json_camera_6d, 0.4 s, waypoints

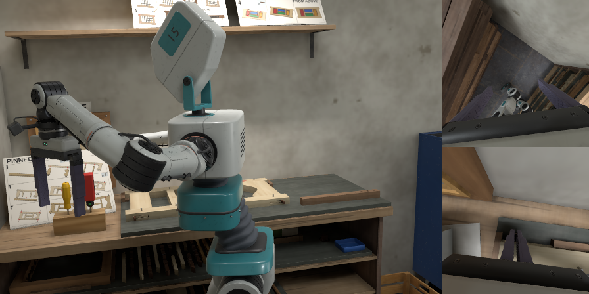R -420 206 2077, -2 89 46, 98 -8 21, 7. L -375 138 1029, 3 98 19, -81 -8 58, 128. Base. Camera 620, -4 -98 -19
{"right": {"position": [-0.420, 0.206, 2.077], "rotation": [-0.218, -0.450, 0.866, 0.976, -0.078, 0.205], "gripper": 0.007}, "left": {"position": [-0.375, 0.138, 1.029], "rotation": [-0.581, 0.174, -0.795, -0.813, -0.082, 0.576], "gripper": 0.128}, "base": [0.000, 0.000, 0.000]}

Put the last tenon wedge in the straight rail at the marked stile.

{"right": {"position": [-0.420, 0.203, 2.075], "rotation": [-0.220, -0.447, 0.867, 0.975, -0.080, 0.207], "gripper": 0.021}, "left": {"position": [-0.375, 0.138, 1.029], "rotation": [-0.581, 0.174, -0.795, -0.813, -0.083, 0.576], "gripper": 0.128}, "base": [0.000, 0.000, 0.000]}
